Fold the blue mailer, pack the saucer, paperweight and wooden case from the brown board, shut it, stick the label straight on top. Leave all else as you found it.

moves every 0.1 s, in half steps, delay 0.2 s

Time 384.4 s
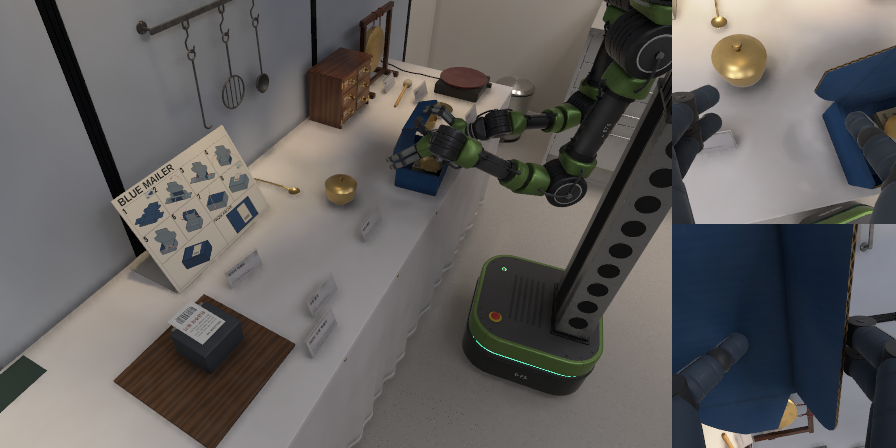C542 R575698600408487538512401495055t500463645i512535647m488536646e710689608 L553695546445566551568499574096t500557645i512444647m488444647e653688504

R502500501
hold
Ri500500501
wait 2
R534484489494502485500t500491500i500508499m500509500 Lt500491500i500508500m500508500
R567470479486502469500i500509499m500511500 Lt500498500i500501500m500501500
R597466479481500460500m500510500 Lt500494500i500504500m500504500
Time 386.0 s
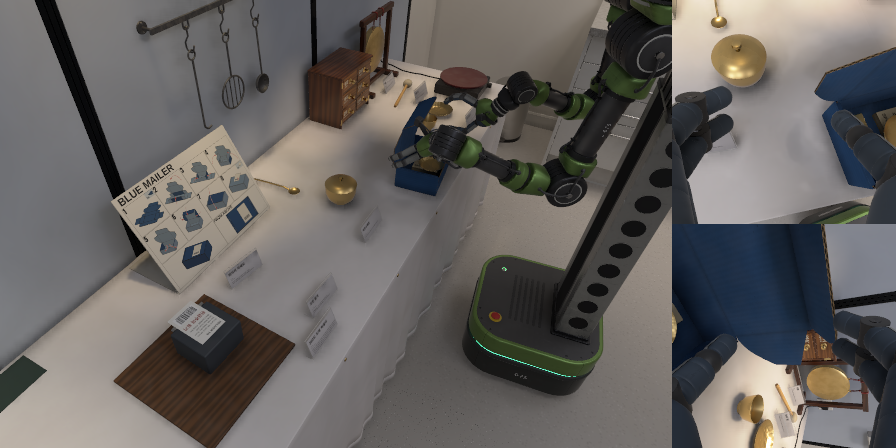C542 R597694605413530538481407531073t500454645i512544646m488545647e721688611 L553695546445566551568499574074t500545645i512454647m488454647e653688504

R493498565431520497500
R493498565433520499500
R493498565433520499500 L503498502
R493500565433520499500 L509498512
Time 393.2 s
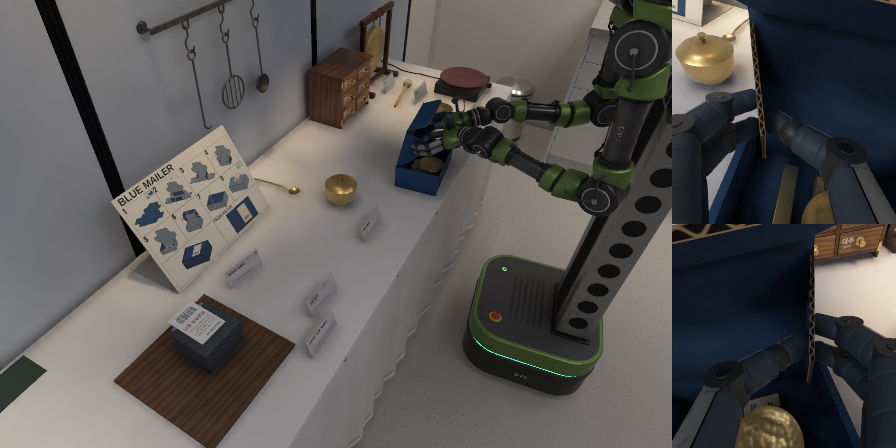C542 R583710616421536550555504584000t500511639i512527646m488526645e721688607 L569710584409535523523496597000t500491640i512474646m488476645e676688494

R514524498514478508500t500511491m500490497 L513522490498522516500
R514522495514474508500 L512520494498526516500
R515528494517472511500 L516526492496528522500
R519534495523472516500 L519534489496528528500t500486490m500510497
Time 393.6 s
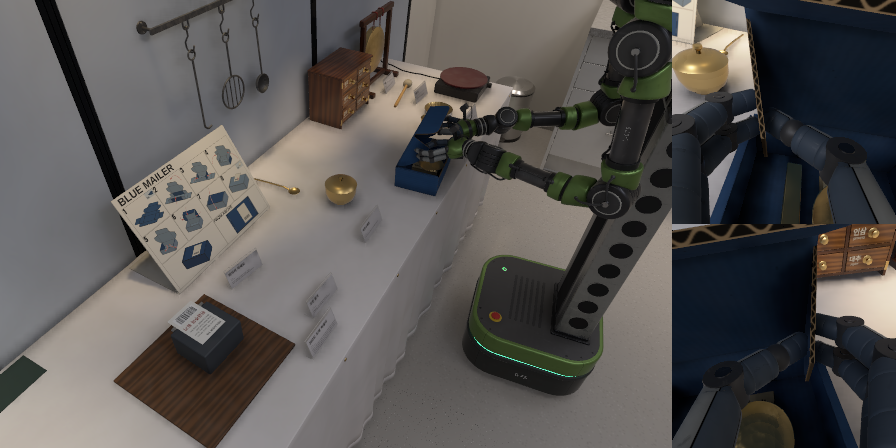C542 R587713615414524545547502588000t500511638i512527646m488526645e727686607 L573713582408524531531498595000t500491640i512474646m488476646e680687491

R522540497527472518500 L518540486496526532500
R524542498525478520500t500512491i500474493m500492499 L518542483498520532500
R522542502518486519500 L515542484499512527500
R515536504513494515500 L510536487501506518500t500485488
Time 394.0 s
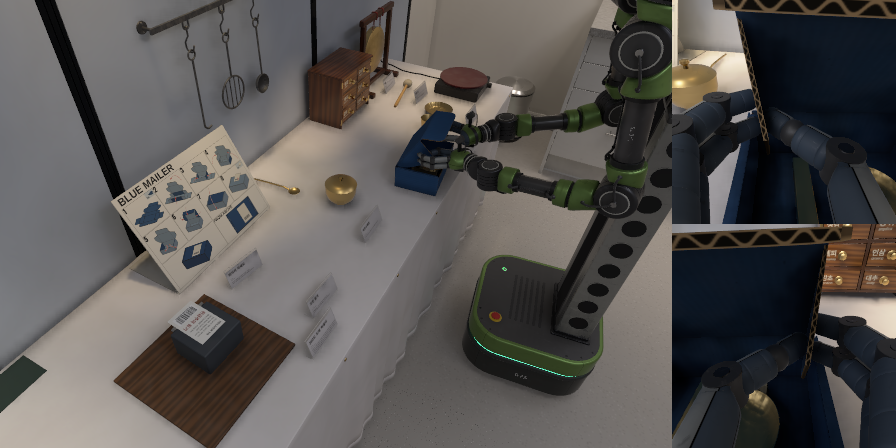C542 R591718614407511534534493594000t500510639i512528645m488525645e730686605 L576718580410510543544506590000t500491640i512473646m488476646e684686491

R506526502t500514490 L503524492500502510500
L501514498
hold
hold
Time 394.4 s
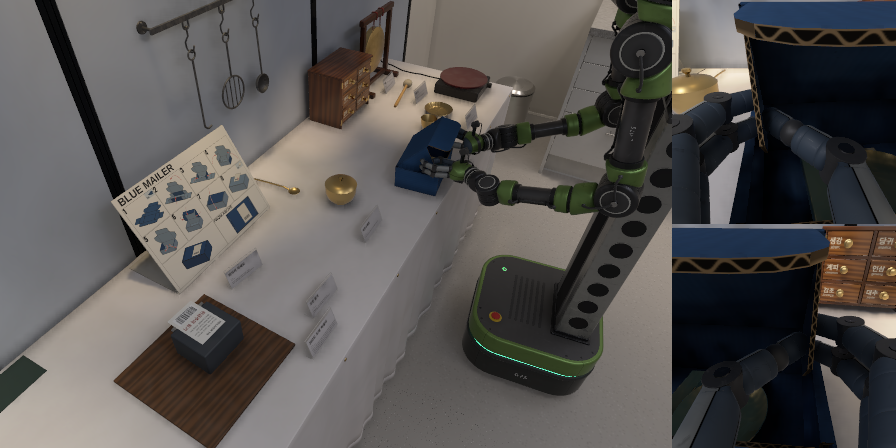C542 R593722615405500532532489594000t500510639i512527645m488525646e730686604 L577722577411500546545511589000t500491640i512474645m488477646e684686492

hold
Rt500508494i500486497m500496499
Rt500501500i500498500m500499500
Rt500499500i500501500m500501500
Rt500497500i500502500m500502500
R497502500t500496500i500502500m500503500 Lt500484488i500523494
Rt500487502i500505500m500507500
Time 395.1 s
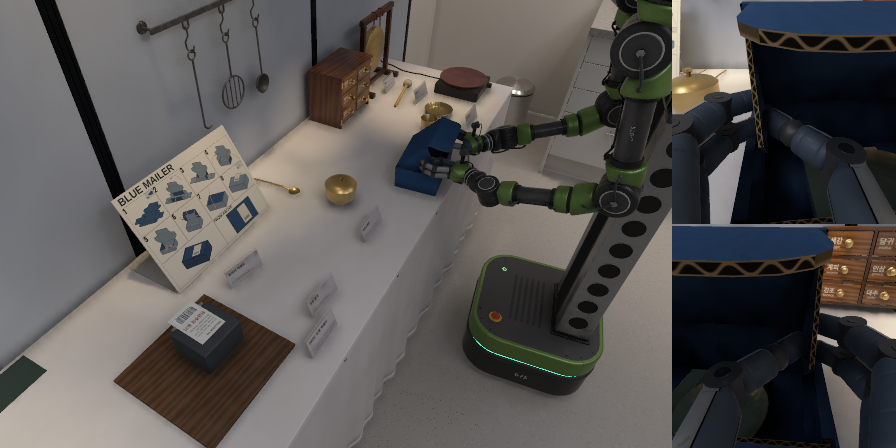C542 R593723614405500532531489594001t500510639i512529646m488526646e730686604 L577723577411500546545511589000t500491640i512474645m488477646e684686492

Rt500471505i500513501m500514500
Rt500473505i500514501m500515500
Rt500477503i500510500m500510499
Rt500487502i500501500m500501500
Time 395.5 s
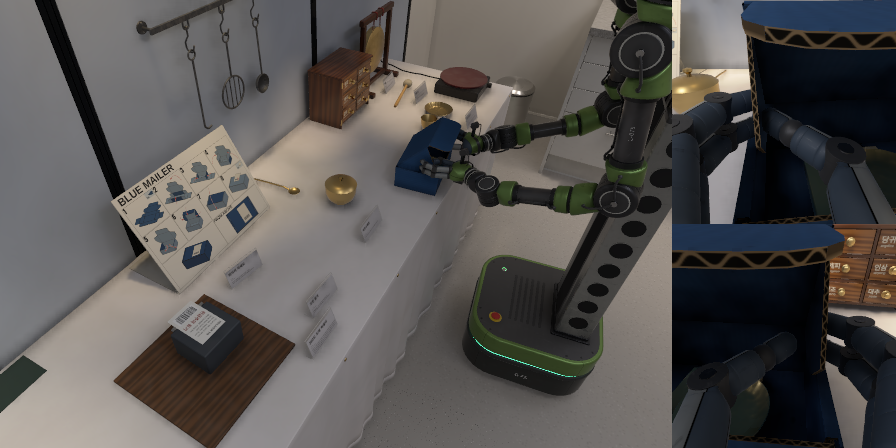C542 R593723614405500531531489594031t500489643i512539647m488537647e729686604 L577723577411500546545511588000t500490639i512475645m488476646e684686492

Rt500493501i500495500m500494500 Lt500484487
Ri500492500m500492500
Rt500498500i500492500m500492500
Rt500499500i500492500m500492500
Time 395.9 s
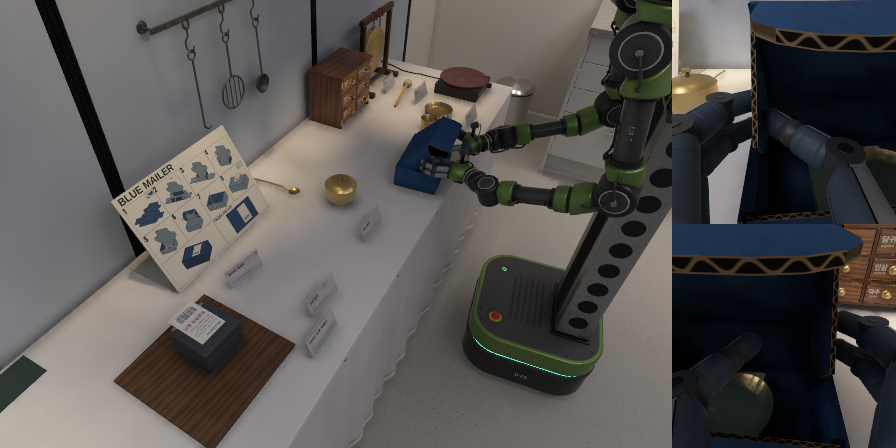C542 R593723615405500531531489594052t500473645i512543647m488541646e729686604 L577723577411500546546511588000t500490639i512475646m488476646e684686492

Ri500493500m500493500
Ri500493500m500493500
Ri500493499m500494500
hold
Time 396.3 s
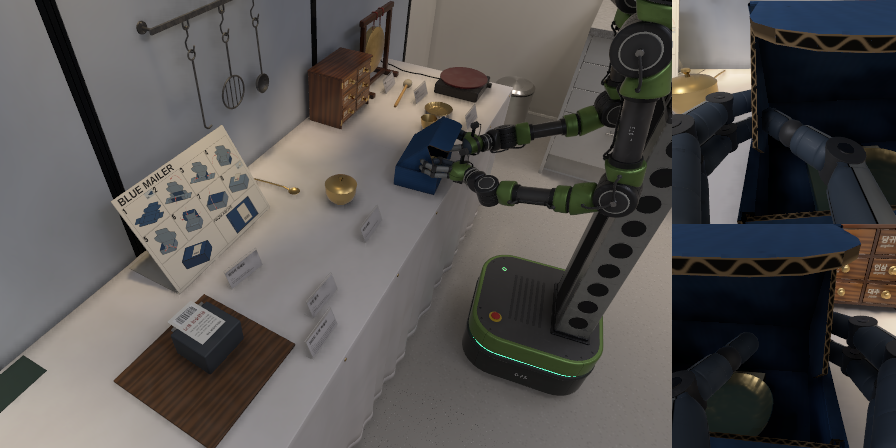C542 R593723615405500531531489594046t500471646i512536647m488533647e729686604 L577723577411500546546511588000t500490639i512475646m488476646e684686492

Ri500494499
Lt500484486m500509498
R508500503
R521498509
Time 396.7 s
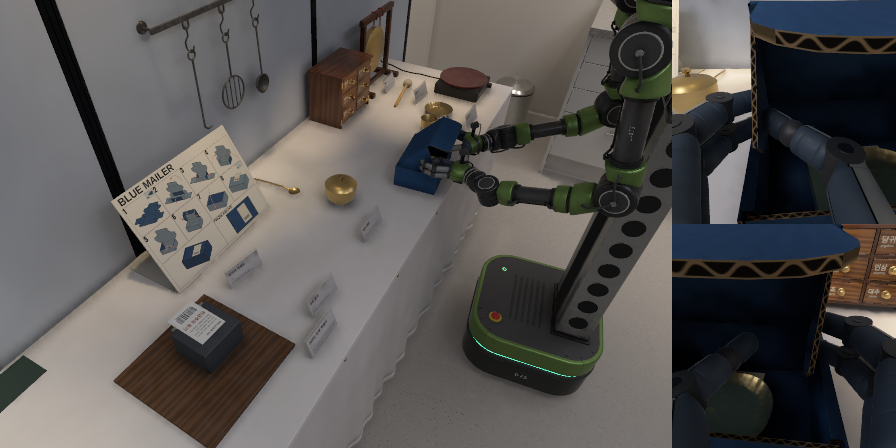C542 R593723615405500531531489594042t500471646i512533647m488529647e729686604 L577723577411500546546511588000t500490639i512475646m488476646e684686492

R536496515m500500499
R550494521m500501500
R561494517i500498500
R575496505i500500501m500500501
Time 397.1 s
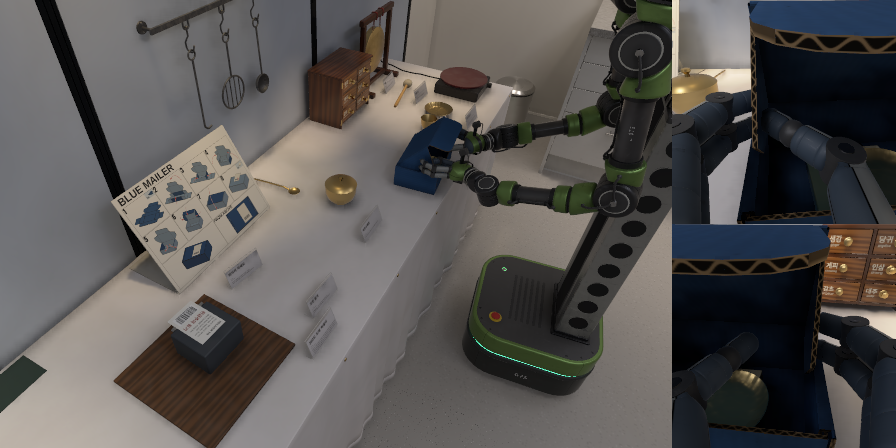C542 R596723616405501531531489595041t500471646i512530646m488528647e732685603 L577723577411500546546511588000t500490639i512475646m488476646e684686492

R584494496495504496500i500499500m500499500 Lt500483485i500521494
R588488505487508485500i500499500
R580478521477512474500
R566468536467514461500
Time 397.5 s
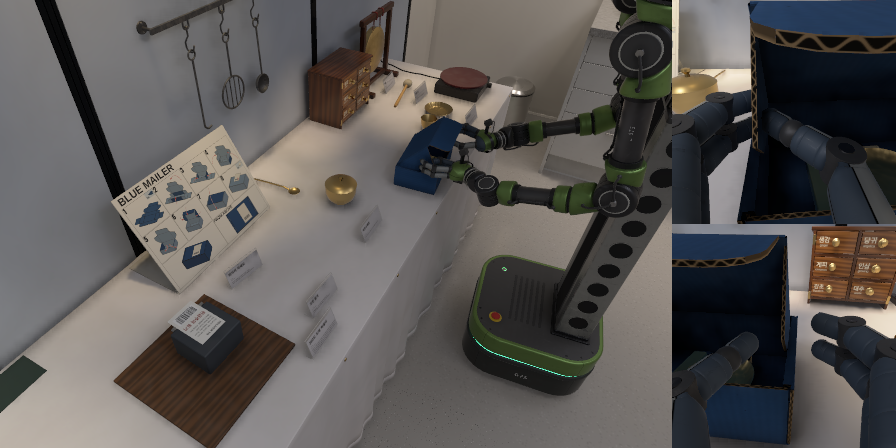C542 R607722617405501531531489595040t500471646i512529647m488528647e741682598 L577723577411500546546511588000t500490639i512475646m488476646e684686492

R541454539464514455500
R509440535468512450500
R478426526472508448500
R452414516476504446500
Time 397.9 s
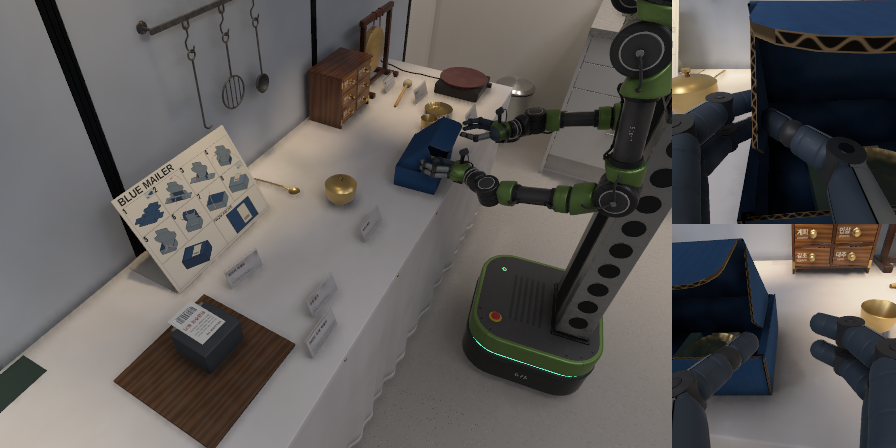C542 R618718622410524535536498593039t500471646i512528646m488528647e751676590 L577723577411500546546511588000t500490639i512475646m488476646e684686492

R436408511476504443500
R424406504474504439500
R417414496474504439500
R412436477477504444500
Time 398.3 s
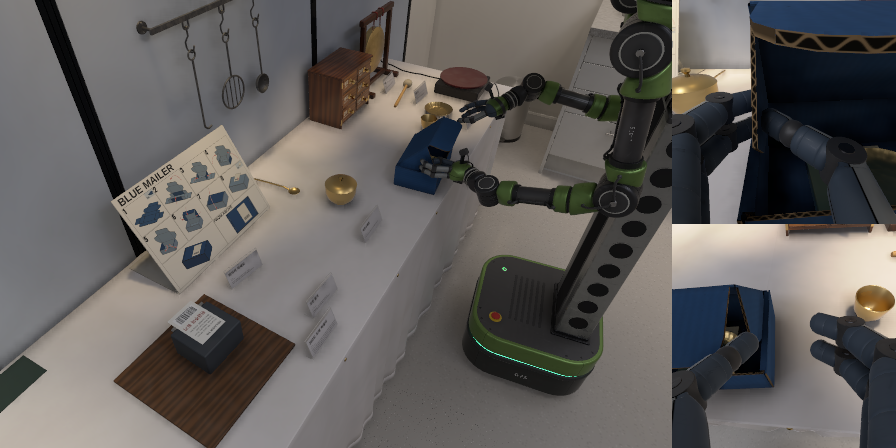C542 R611703625425558530537500593039t500471646i512528646m488528647e736684596 L577723577411500546546511588000t500490639i512475646m488476646e684686492

R409464457481502455500
R406492435485502463500
R404512421488500470500 Lt500482484i500521495
R402522414488500473500
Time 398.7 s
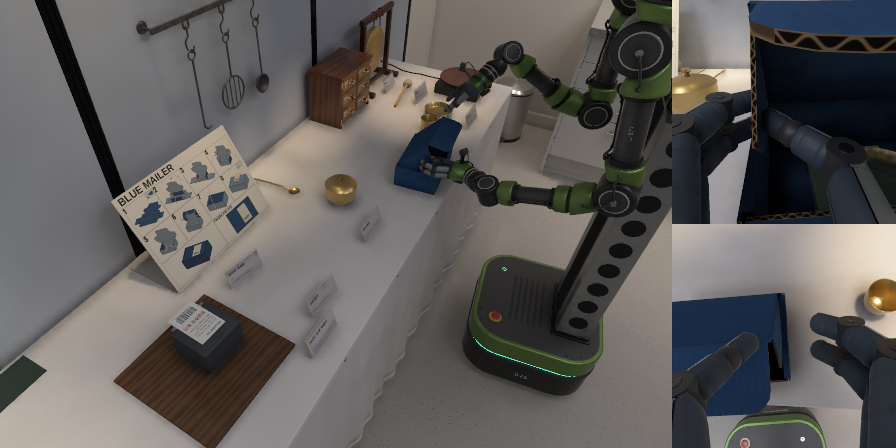C542 R596694620446581523539500592039t500471646i512528646m488528647e704689607 L577723578411500546545511588000t500490638i512475645m488476646e684686492

R405528414488500476500
R410526417487500477500
R425526427490500480500
R454528442491500485500
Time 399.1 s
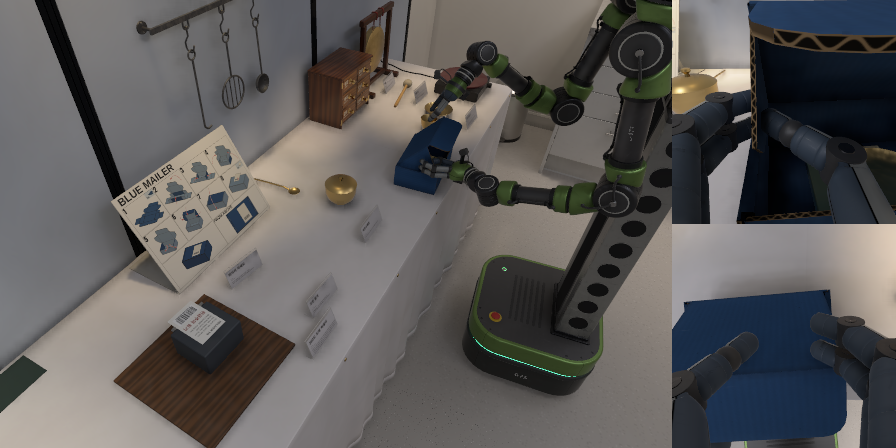C542 R580698606461590518540499592039t500471646i512528646m488528647e684686608 L577723578411500546545511588000t500490638i512474646m488476646e684686492

R485532458
R511534473
R521530483498500499500
R517518491
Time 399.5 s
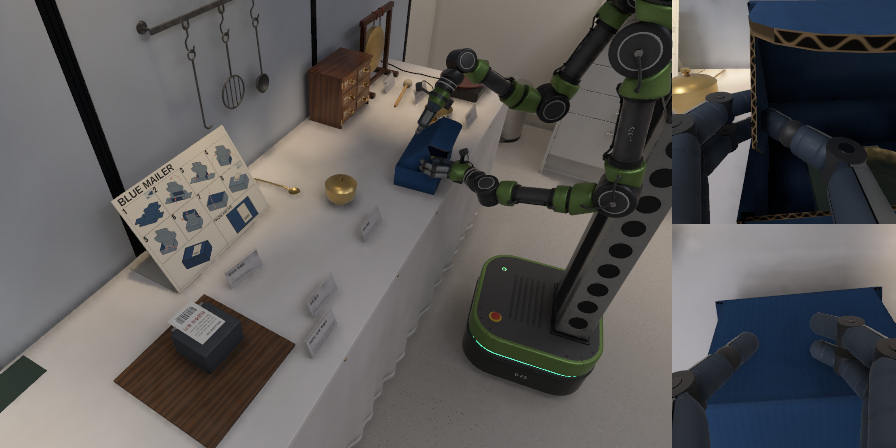C542 R573702597468594514540500592039t500471646i512528646m488528647e677684606 L577723578411500546546511588000t500490638i512474646m488476646e684686492

hold
hold
R503500500
hold
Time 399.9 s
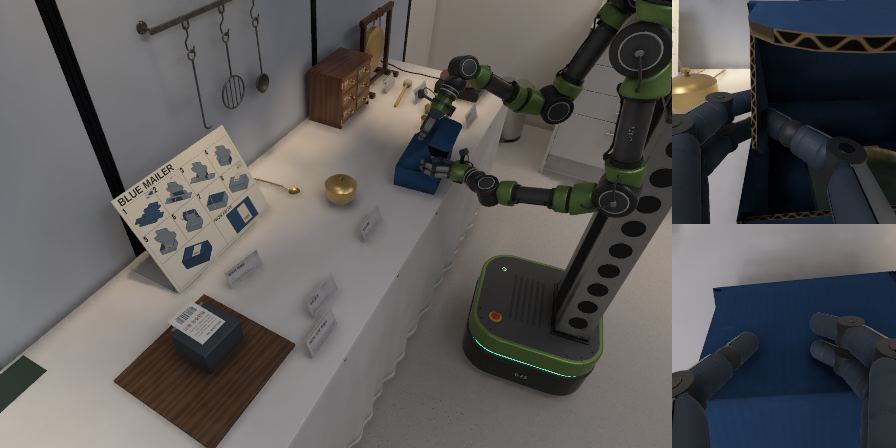C542 R575706595469594514540500592039t500471646i512528646m488528647e680685606 L577723578411500546546511588000t500490638i512474646m488476646e684686492

hold
hold
L502498501500500500500
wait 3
Lt500486489i500516497m500507499
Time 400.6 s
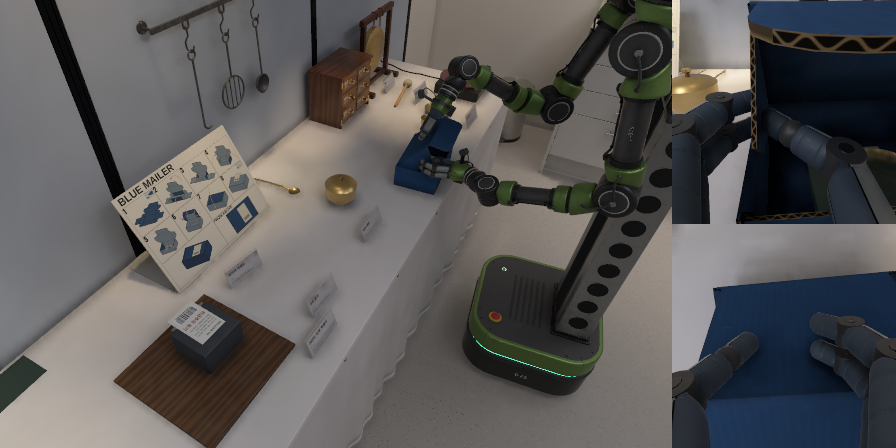C542 R575706595469594514540500592039t500471646i512528646m488528647e680685606 L577723578411500545545511589000t500490638i512474646m488476646e684686492

Lt500495496i500506499m500502499
L501500498t500501500i500499500m500499500
Lt500502500i500498500m500498500
Lt500503500i500497500m500497500
Lt500503500i500496500m500496500
Lt500524504i500492500m500492500
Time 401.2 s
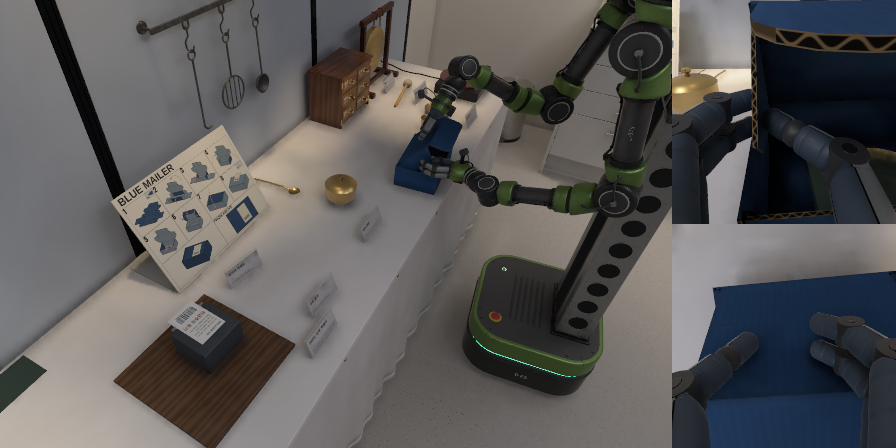C542 R575706595469594514540500592039t500471646i512528646m488528646e680685606 L577723577411500546545511588002t500492639i512472646m488474646e684686492

L502498501t500524505i500495500m500495500
Lt500525504i500499500m500499500
Lt500514502i500503500m500503500
L502500497t500508501i500505500m500505500
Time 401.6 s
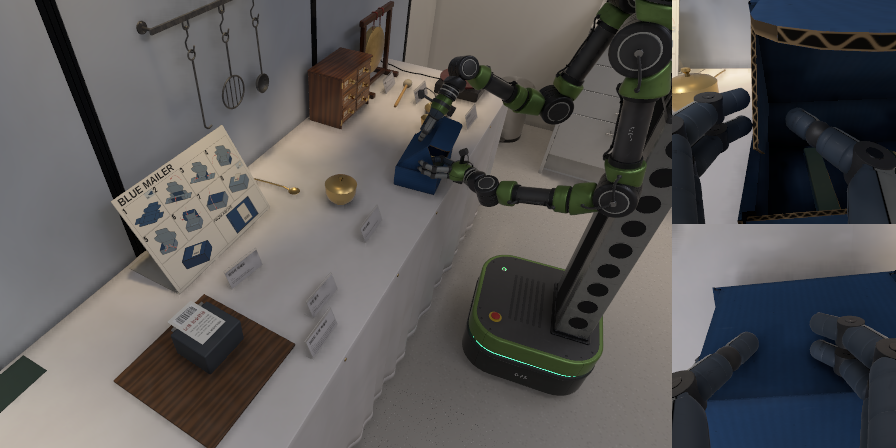C542 R575706595469594514540500592039t500471646i512528646m488528646e680685606 L577723577411500546546511588030t500514643i512466646m488468646e684686492

L507500485500502500500t500504501i500506500m500506500
L512500469498504499500i500507501m500505501
L523498457
L535496451i500503500m500502500
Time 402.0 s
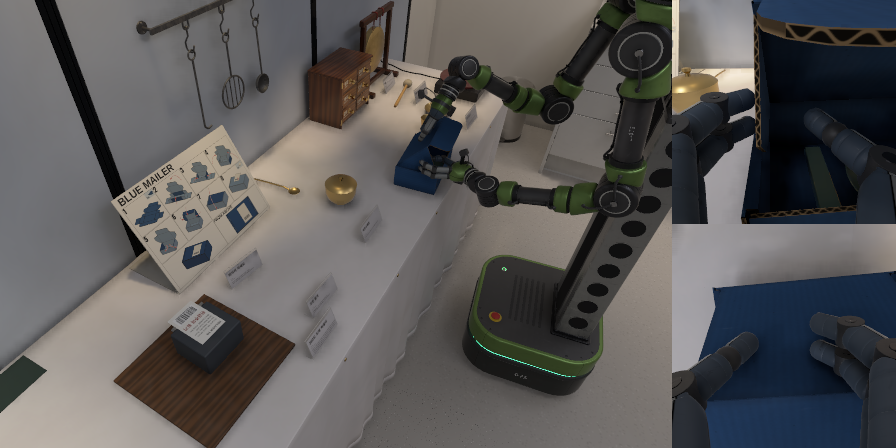C542 R575706595469594514540500592039t500471646i512528646m488528646e680685606 L578723576412500547546511588035t500525645i512472646m488474646e686686492

L556494447500500497500
Rm500501500 L577494443501498493500
R504502501500500503500 L590490443498492473500
R507502501502500504500 L592482447494486455500
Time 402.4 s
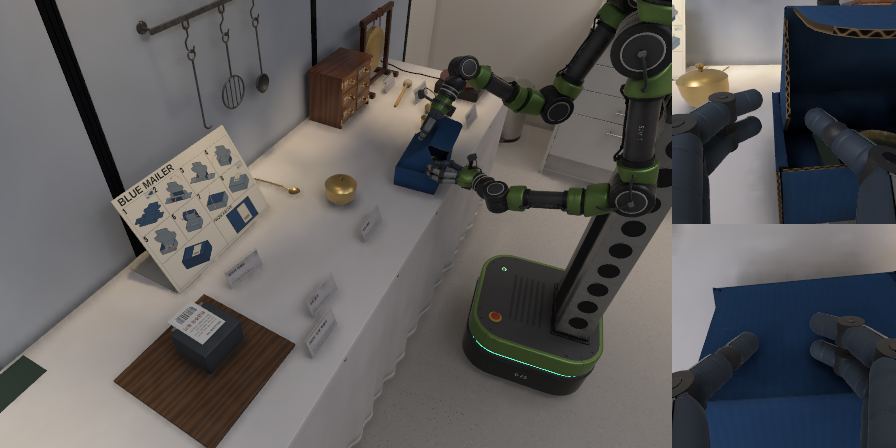C542 R575706595469594514540500592039t500471646i512528646m488528646e680685606 L586722567412502547547510588032t500525645i512476647m488476646e695683488

R509504502502500504500m500501501 L578470464492484448500
R507506501502500504500m500501501 L563462483491486453500
R506506502 L543450513491490463500
R506506502502502504500m500502501 L532442537492494471500
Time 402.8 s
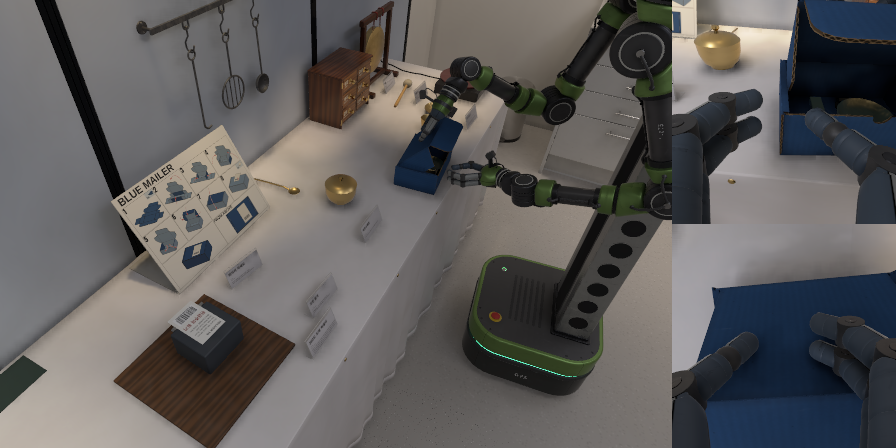C542 R576707595467593514539500592039t500471646i512528646m488527646e682685606 L598720561412524541543503590032t500525645i512476646m488476646e706676479

R506506502 L524436554493498477500
R506506502502502504500m500503501 L521438564493498479500
R506504502 L519440573492498478500
R509504502502500504500m500503501 L515454585493498482500
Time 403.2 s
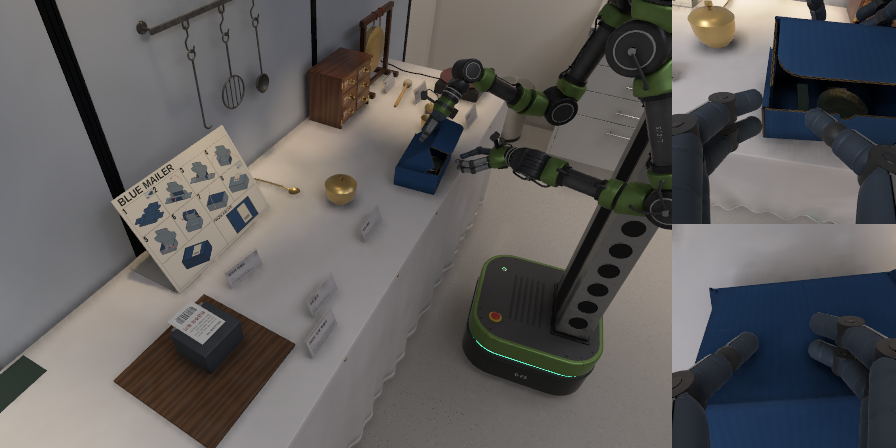C542 R577707595466593515540500592039t500471646i512528646m488526647e683686606 L604711566417541537541500591032t500525645i512476646m488476646e701674467

R509504502m500504501 L509472603496498489500
R509504502502500504500 L504492612
R506504502 L501504610
L493522591
